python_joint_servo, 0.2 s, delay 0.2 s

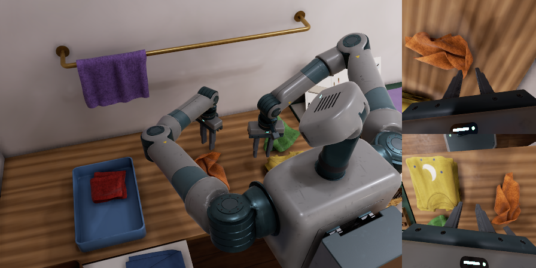R joints 99 31 -120 124 -99 65 -65, 474 -132 956, 0 0 -100, 37 93 0, 40. L joints 74 10 -90 69 78 -83 -14, 668 11 886, -5 1 -100, 96 29 -4, 39. Torso joints 808. Base. Camera -296 489 2099, 62 -29 -73, -42 -91 0
right.servo_j([1.727, 0.537, -2.100, 2.163, -1.723, 1.126, -1.135])
right.gripper.move(0.040)
left.servo_j([1.285, 0.173, -1.566, 1.197, 1.359, -1.454, -0.242])
left.gripper.move(0.039)
torso.move(0.808)
base.move(0.000, 0.000, 0.000)

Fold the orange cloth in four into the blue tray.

right.servo_j([1.704, 0.443, -2.112, 2.189, -1.769, 1.110, -1.342])
left.servo_j([1.290, 0.168, -1.568, 1.238, 1.334, -1.449, -0.003])
torso.move(0.807)
